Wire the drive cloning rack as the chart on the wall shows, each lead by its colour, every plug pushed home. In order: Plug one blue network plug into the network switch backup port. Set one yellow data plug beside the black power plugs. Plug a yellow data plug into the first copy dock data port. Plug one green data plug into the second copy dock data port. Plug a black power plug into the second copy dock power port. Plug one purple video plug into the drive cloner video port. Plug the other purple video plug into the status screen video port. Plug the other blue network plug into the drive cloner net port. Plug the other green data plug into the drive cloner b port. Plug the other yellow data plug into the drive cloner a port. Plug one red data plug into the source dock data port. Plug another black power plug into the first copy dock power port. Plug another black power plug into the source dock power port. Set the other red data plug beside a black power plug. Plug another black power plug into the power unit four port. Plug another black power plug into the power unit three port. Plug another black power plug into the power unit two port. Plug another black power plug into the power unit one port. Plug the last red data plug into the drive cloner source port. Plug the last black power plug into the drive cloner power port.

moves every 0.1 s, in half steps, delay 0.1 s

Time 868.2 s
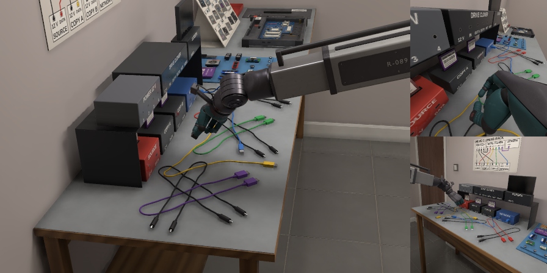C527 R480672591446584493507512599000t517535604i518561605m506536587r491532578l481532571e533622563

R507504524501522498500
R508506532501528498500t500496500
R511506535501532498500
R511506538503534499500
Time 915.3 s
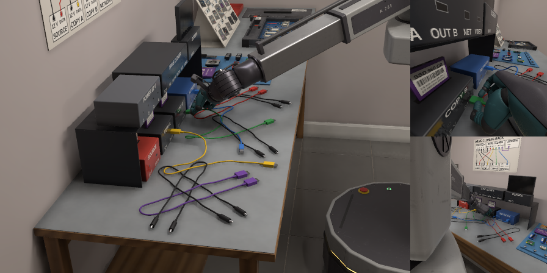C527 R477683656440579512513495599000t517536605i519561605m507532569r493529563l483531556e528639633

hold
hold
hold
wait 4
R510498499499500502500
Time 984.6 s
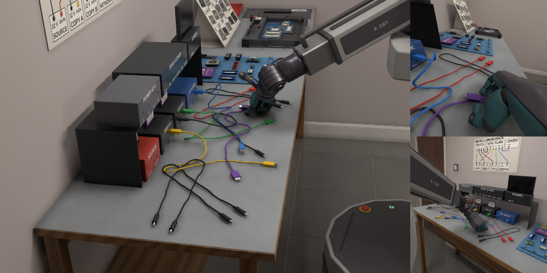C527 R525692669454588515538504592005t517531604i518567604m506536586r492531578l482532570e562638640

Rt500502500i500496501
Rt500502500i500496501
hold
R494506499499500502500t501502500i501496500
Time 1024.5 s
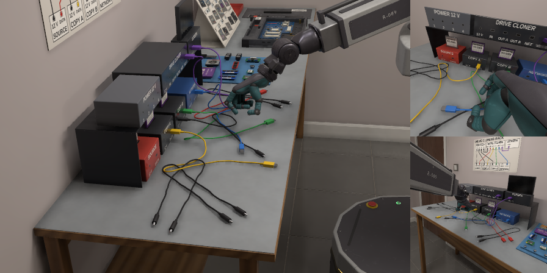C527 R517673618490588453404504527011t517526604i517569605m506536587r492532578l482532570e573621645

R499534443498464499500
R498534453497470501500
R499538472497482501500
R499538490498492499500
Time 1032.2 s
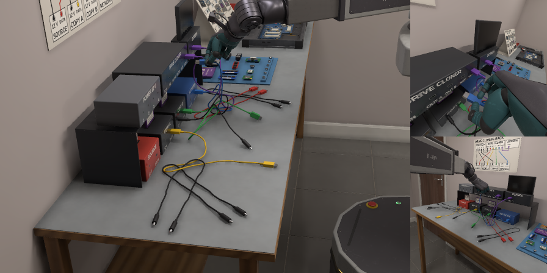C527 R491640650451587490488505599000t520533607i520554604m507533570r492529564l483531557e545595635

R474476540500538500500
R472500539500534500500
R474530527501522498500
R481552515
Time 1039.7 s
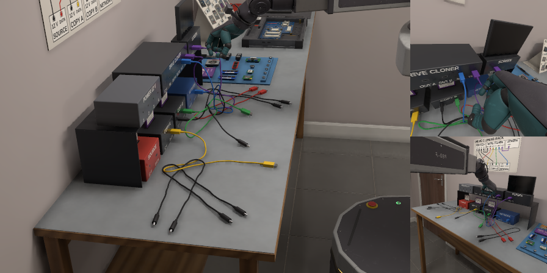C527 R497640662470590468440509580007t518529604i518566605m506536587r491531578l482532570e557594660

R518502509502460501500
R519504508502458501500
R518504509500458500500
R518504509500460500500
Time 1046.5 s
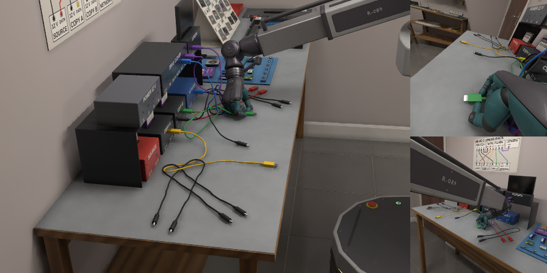C527 R523693663538591485454504411000t517534602i519563602m506534583r492530575l482531567e536639693

Rt501507497i500493499m501499496r500499496l501499496
R499502502m501499496r500499496l501499496
R499504502t501510495i501490496m500499496r500499496l500499496
Rm500499496r500499496
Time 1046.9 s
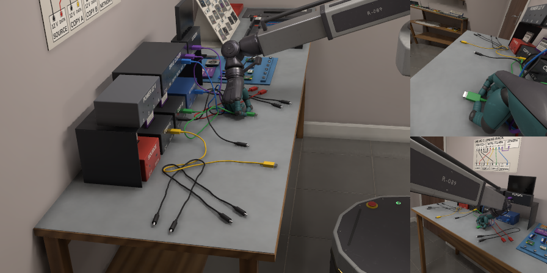C527 R523693663538591485455505411000t518534603i519562603m507533579r492529571l483530562e536639693

Rt501512494i502489495m500499496r500499496l500500498
Rt501514493i502487493m500499496r500500496l501501498
Rt501516491i502485492m500500497
Ri501485491l500501499
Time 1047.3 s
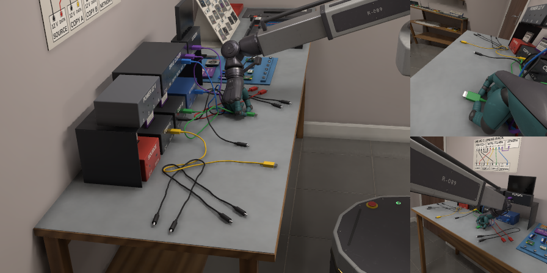C527 R523693663538591485455505411000t519535604i521561603m507531574r492528567l483530558e536639693

Rt500511495i498489494m500501502r500501502l500500502
Rt499501499i499499499m500502509r499501506l500501508
Rt498494501i498507502m500502511r499503511l499501512
Rt499493501i499508502r499503510
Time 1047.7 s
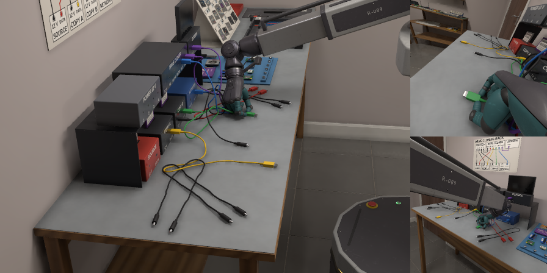C527 R523693663538591485455505411000t518535604i519561603m507532573r492528567l483531558e536639693

Rt499491502i499508503
Rt499492502i498508503m499502505r500502504l500501503
Rt499494501i498508503m499503505r500502503l500501502
Rt499495501i498509504
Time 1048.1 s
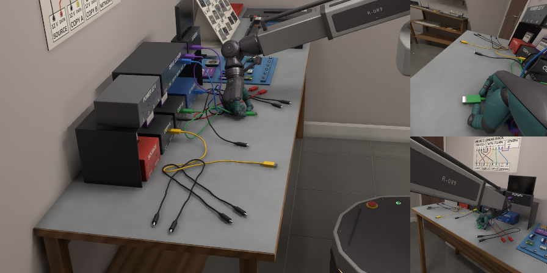C527 R523693663538591485454505411006t517528604i518565603m507534584r491531578l482532569e536639693

Rm500503503
R500506500t500498500i498509504
R504504497t500500499i499504503m500501500r500499499
R508504498t500502499i500500501m500499497r500499497
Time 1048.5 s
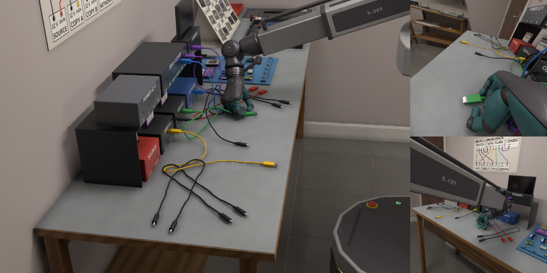C527 R523692663538591485454504411012t517524604i518566603m506537589r491533580l482533570e536639693

R511504497t500506499i500496500m500498496r500498496l501499497
R511504497t501507498i501493498m500498496r500499496l501499496
Rt500501501i499503502m500500501r500499500l500500501
Ri499506503r500500501
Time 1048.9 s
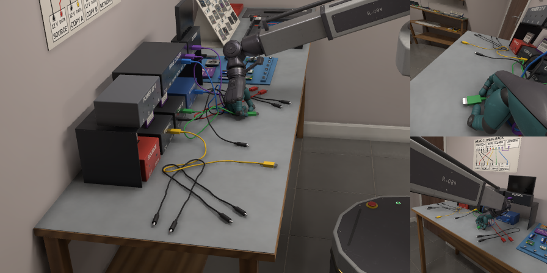C527 R524693662538591485454504411006t517529603i518563603m506536585r491531577l482532568e538639692

Rt500497501i498508503l500501502
Rt500498501i498509504r500501501l500501502
Rl500500501
Ri498509503m500500501
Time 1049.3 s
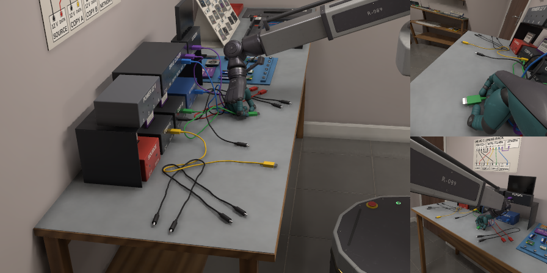C527 R525692662538591485454504411008t517527604i518565603m506537587r491531579l482533570e538639692

Ri498510504
hold
R500502500t500499500i498511504r499500499
R500494500t500498500i498513504m500500499
R500486500
R503486499502496501500i499509502r500499499
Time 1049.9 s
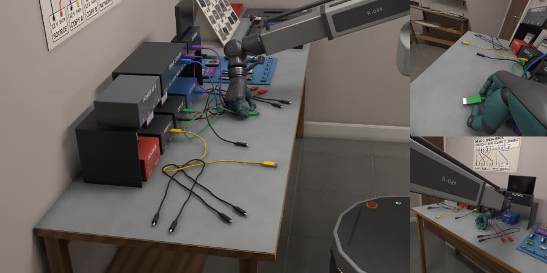C527 R525692662538591485454504411011t517527604i517568605m506537588r491532579l482532570e538638692

R507490499503492504500i500498499
R512494499503490506500i501493498
R512498499503490506500i501492498
R511502501503490506500
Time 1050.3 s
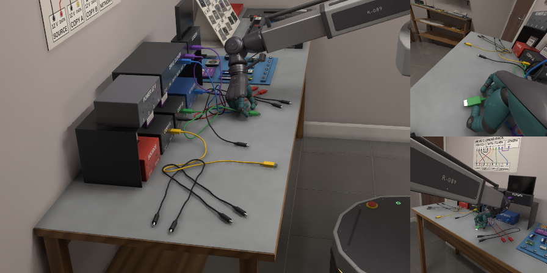C527 R526690662537592488458505409017t517525604i516578607m506537587r491531578l482532570e540635691

R511506501503492504500r500500498
R506512501501496503500
R502518501m500499499
R499514502
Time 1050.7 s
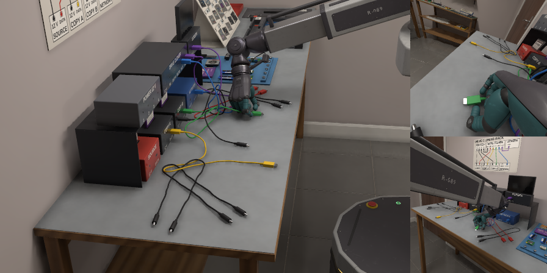C527 R528691662534594492463505407014t517525604i517571606m506537587r491531578l482532570e541635690

R500506504i500499500r501500499
hold
hold
hold
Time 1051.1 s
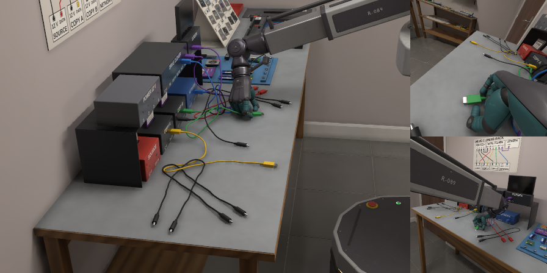C527 R528692661533594491463505407013t517525604i517571605m506536586r492531577l482532570e541637690

R500494504504500502500
R501484503504502505500m500501500r499499500
R502472501504504509500m500501501
R502466501503506511500
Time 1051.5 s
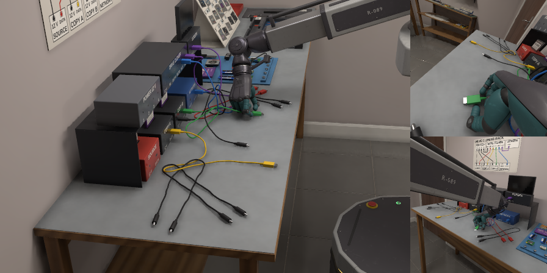C527 R528690662531595493462506408013t517525604i517570605m506536586r492531577l482532570e542635689

R504468502504504509500r499500500
R502474501503504506500
R500484500502502505500
R499494502
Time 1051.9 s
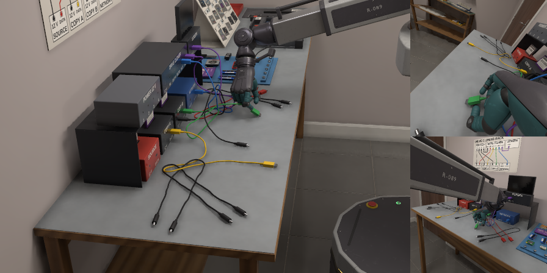C527 R528684662525597495459506409013t517525604i517570605m506536587r491531578l481532570e547628688

R501500503500500500500
hold
Rr501500500
R499500502
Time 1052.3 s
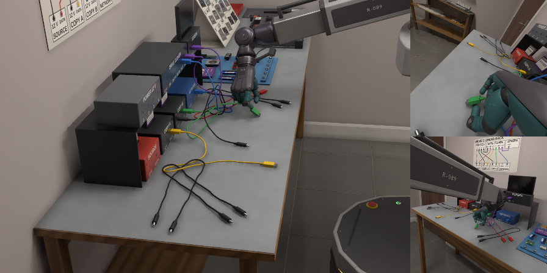C527 R528684662524597495459506409013t517525604i517570605m506537587r491531578l481532570e548627688

hold
Rr500501500
hold
hold
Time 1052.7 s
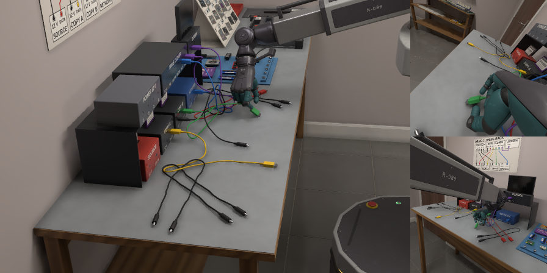C527 R528684662524597495459506409013t517525604i517570605m506537587r492531578l482532570e548627688

hold
Rt499497500i499503500
Rt499494501i499506500
Rt499491502i499509501m500499500r499499500
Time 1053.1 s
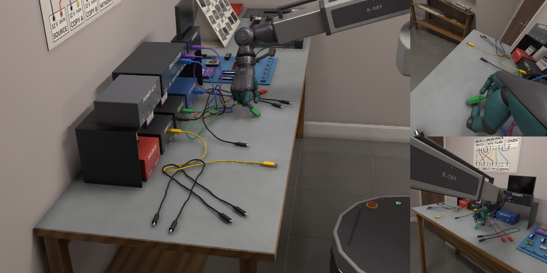C527 R528684662524597495459506409014t517525604i517571605m506537587r492532578l482532570e548627688

Rt498489506i498511506
Rt498488511i498511511
Rt499489513i499511514
Rt498492511i500508511m500501500
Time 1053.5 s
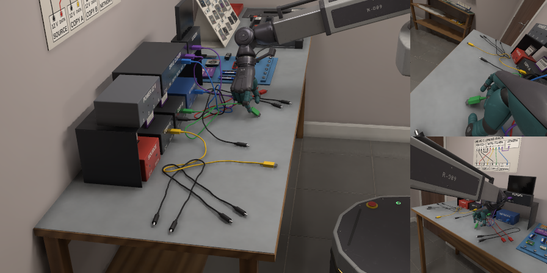C527 R528684662524597495459506409031t515513610i515583611m506536587r491531578l481532570e548627688

Rt500495507i501504506
Rt501498503r500500499
Rt501499501
hold
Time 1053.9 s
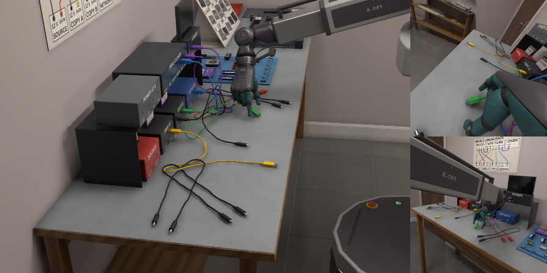C527 R528684662524597495459506409044t515504622i515591622m506537587r491531578l481532570e548627688

hold
Rr501500499
hold
R501498503
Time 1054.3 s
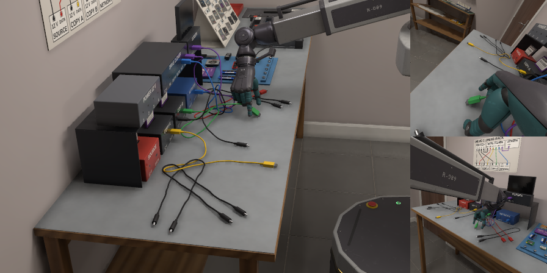C527 R528684662524597495459506409044t515504622i516591622m506537587r491531578l481532570e548627688

R501494503500504500500
R499490502500506500500r499500500
R499488502499506502500
R499488502497506501500
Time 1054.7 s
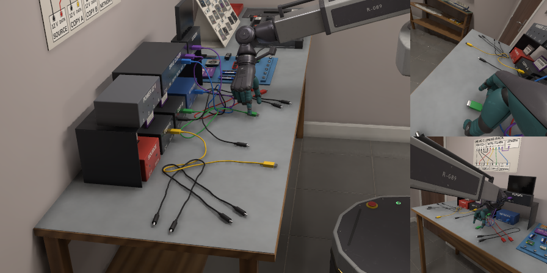C527 R528683662524597494457506410044t515504622i516591622m506537587r492531578l482532570e549626688

R501488503498508499500
R498490504500506500500
hold
R499498502
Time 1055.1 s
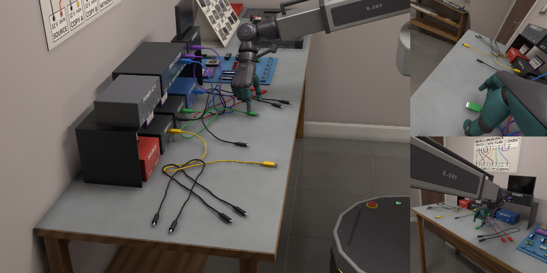C527 R528680662524597493453505412044t515504622i516591622m506537587r491531578l481532570e550625688

hold
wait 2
R499502502498500499500t500502498i499498497
R498502504497500496500t500507490i500494491
R496502503497500496500t500510486i500491486
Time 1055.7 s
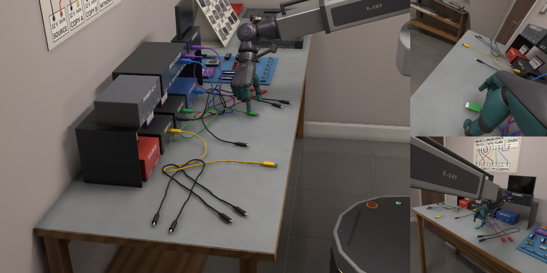C527 R528680662524597492453505412042t515505621i515589621m506537587r491531578l481532570e550625688

R496504503498500495500t501511487i502490485
R496506503497498494500t501509491i501490490
R494508503495498493500t501509495i501490496
R493508505494498490500t501505497i501492499
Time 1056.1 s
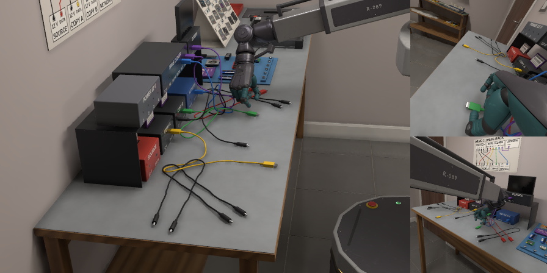C527 R527681662528596490454505412023t516518606i516577606m506537587r491531578l481532570e547626689

R493508505494498490500t501504499
R494508503496498491500t500501500i500499500
R495506502497498494500t500504499i501495498m500499498r500500499l501500499
R497504501497500496500t500500499i500499500m500499500r501500500l501501500
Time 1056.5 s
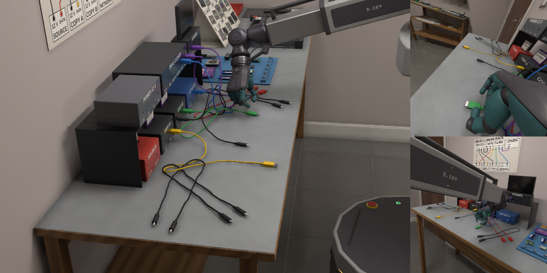C527 R526683662534593488455505411016t517523605i517571606m506537587r491531578l481532570e542629691

Ri500499500
Rt500501500m500500501
Rl500500501
R499500502r499500500
R499510502
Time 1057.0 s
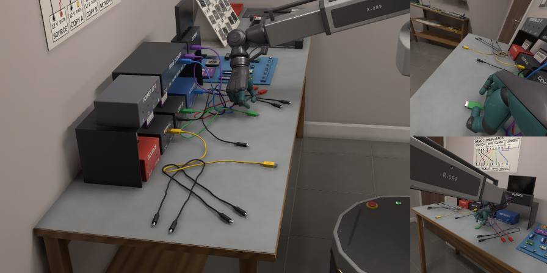C527 R526683662535593487455505411013t517525604i517569605m506536587r492532578l482533570e541630691

R499522502501498498500
R498532504
R498534504
R501530503
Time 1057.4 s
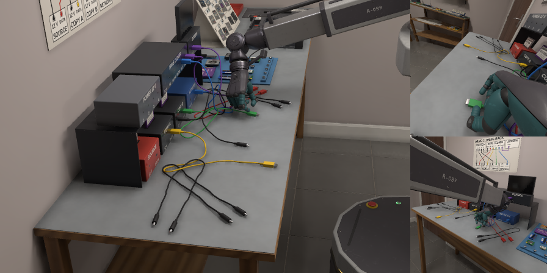C527 R526687662536592488456505411012t517525604i517569605m506536587r491532578l481532571e540633691

R501524503
R499514502
hold
Ri499502501
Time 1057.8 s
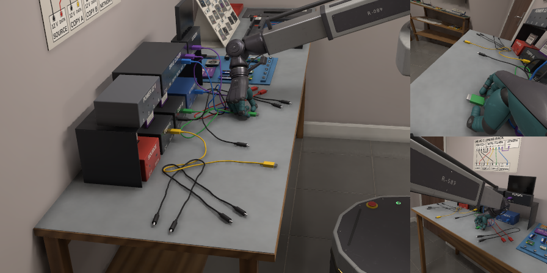C527 R526692662536592487456505410012t517525604i518569604m506536587r491532578l481532571e540637691

Ri499502502
Rt500502500i499500502
Rt501505500i500497501
hold
Rt500504500i500496501
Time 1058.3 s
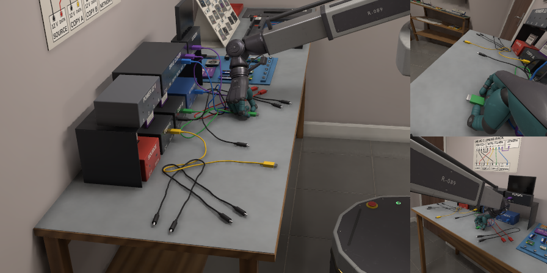C527 R526692662536593487456505410008t517528604i518568604m506536587r491532578l481532571e540637691

hold
Rt500502500i500496500
Rt500502500i500496500
Rt500502500i500496500
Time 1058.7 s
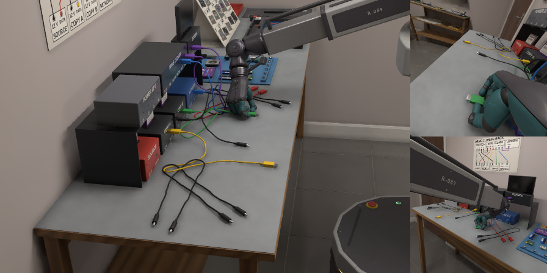C527 R526692661536593487456505410005t517531604i518566605m506536587r491532578l481532571e540637691

Rt500502500i500496500
Rt500503500i500496500
Rt500498500i500499501
Rt501505496i501493497m500500498r500499498l501500499
Rt502513492i503486492m500498496r500499496l502499496
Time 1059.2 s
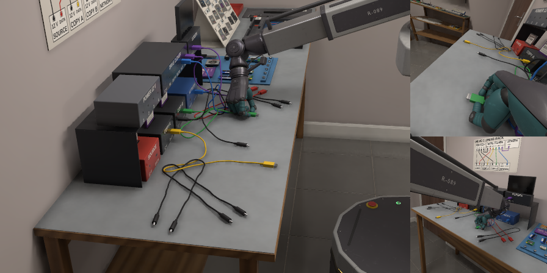C527 R526692662536592487456505410001t517533604i518563604m506536587r491532578l481532571e540637691

Rt502520489i504481488m500498496
R501504503m500498496r500499496l502499496
Rt502519489m500498496r500499496l502500496
Rt502520489m500498496r500499496l501499496
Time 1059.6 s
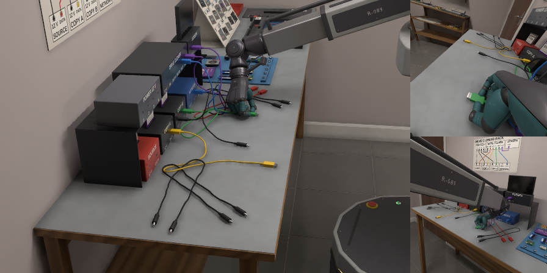C527 R526693662536592488456505410000t518534604i519560603m506534582r491530575l483531566e540638691

R501504503t502520488m500499496r500499496l501499496
Rm500499496r500499496l501499496
Ri504483489m500499496r500499496
R501498503m500499496r500499496l501500497
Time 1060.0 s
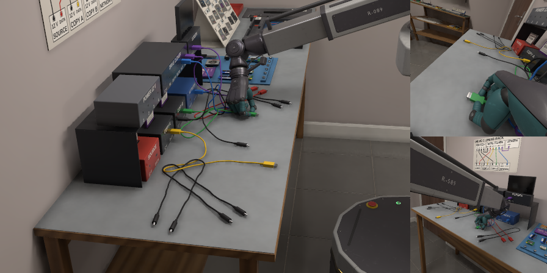C527 R526693662536592488456505410000t518535604i519560603m507532577r491529571l483530561e540638691

R501484503499500502500m500499496r500499496
R502464501499504502500t502519488i504484490r500500496
R502444501500510500500t501514491i503487493m500500497r500500496l500501498
R501426503499518497500t500509495i501492497m500500497r500500496
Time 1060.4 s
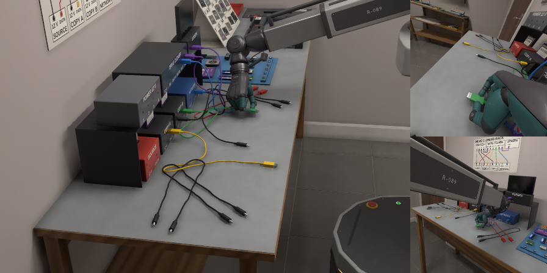C527 R526689662535593487455505411000t518535604i519560603m507531573r492528567l484530558e541634691

R501410503499528497500
R501402503499536497500t501511494i502490495m500501498r500500497
R501398503499540497500t501513493i502488493r500501498
R499406502498540499500t502515491i503486491
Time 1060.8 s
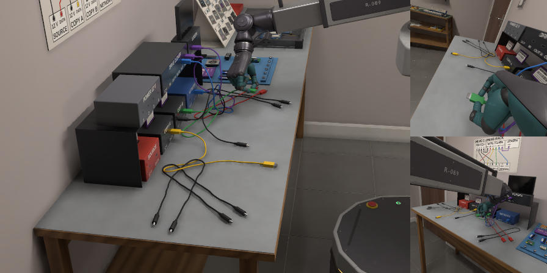C527 R526671662534592481439506421000t518534604i518561604m507531570r492528565l483531556e547619692

R496424500498540499500t502517490i503484490
R489446499498540499500t502518489i504483489
R483466498498540499500t503520487i504482487
R480480496498540499500
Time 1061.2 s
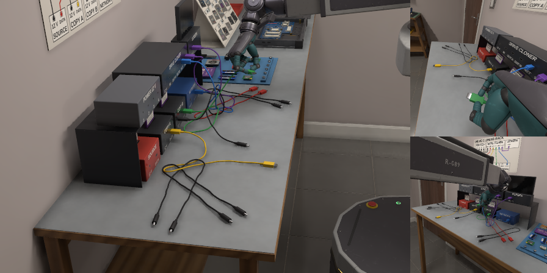C527 R525655661527592471419506442000t518534605i520560604m507532570r492529564l483531556e556605690

R478486495498540499500t503519488i504483489
R480486496498540499500
R480486496498542499500t502521486i504483488
R480486494498542499500
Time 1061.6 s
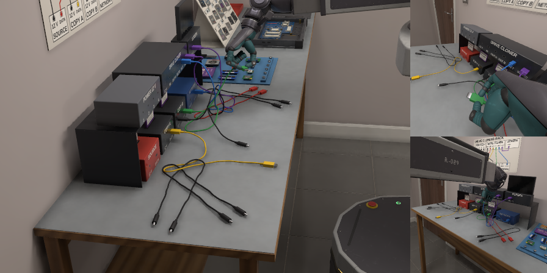C527 R519650659517591463404507472000t518534605i519560603m507532570r492529564l483531556e560602687

R479486493498540499500
R478486495498540499500
R480488496500540500500
R480488494499540502500
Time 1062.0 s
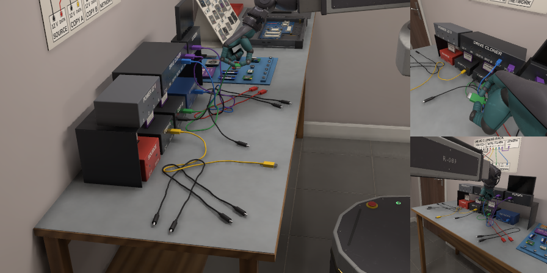C527 R514648658506590458400508501000t518534605i519560603m507532570r492529564l483531556e564600681

R480486494497540501500
R478486495498540499500
R478486495500542500500
R479486493499542502500
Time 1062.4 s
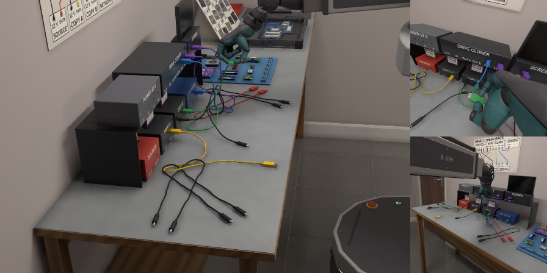C527 R510645656494590457405508530000t518534605i519560603m507532570r492529564l483531556e565598673

R480486494497540501500
R480486496497540501500
R478486495498540499500
R478486495498542499500
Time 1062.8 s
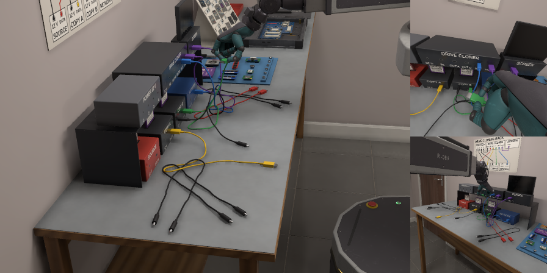C527 R506642654482589459416508553000t518534605i519560603m507532570r492529564l483531556e565596665

R478486495499542502500
R479486493499540502500
R479486493497540501500
R479486493497542501500
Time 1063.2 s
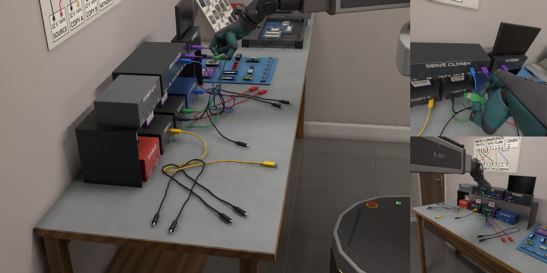C527 R500639653469589465437509578000t517534605i519560603m507532570r492529564l483531556e561593655

R479488493499540502500
R478488495499540502500
R478486495500540500500
R476486494500540500500
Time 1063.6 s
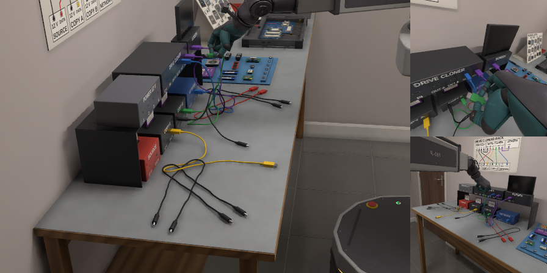C527 R495636651459588475463509592000t517534605i519560603m507532570r492529564l483531556e555591646

R477486492497540501500
R479486493497540501500
R479486493499542502500
R476488494499540502500
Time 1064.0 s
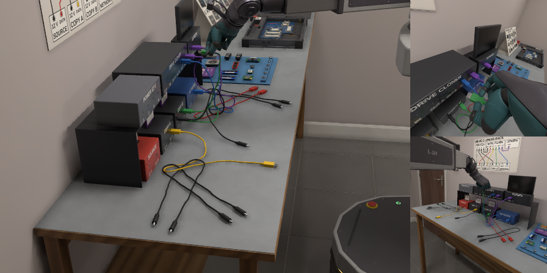C527 R491633650453587485488510599000t517534605i519560603m507532570r492529564l483531556e545588637

R474488493499540502500
R470494497500536500500
R458512502500530500500
R455534508500520500500
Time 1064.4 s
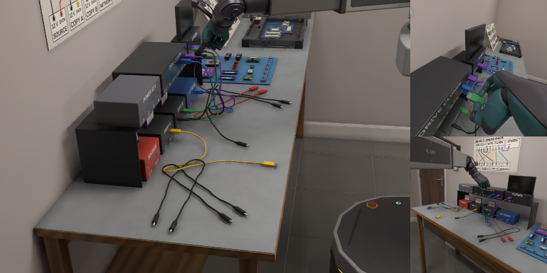C527 R486631649450587499516511598000t517535605i519560603m507532570r492529564l483531556e533587629

R466554509
R478560507t503519487i503484490
R488550505t503516490i503487493r500500498
R493532505t503518488i503485491
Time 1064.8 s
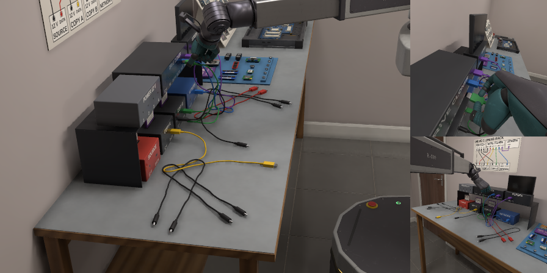C527 R478642650450587504525511596000t518534605i519560603m507532570r492529564l483531556e523595628

Ri503486492
R499502502t502513492i502490495m500500499
Rt501510494i501492497
hold
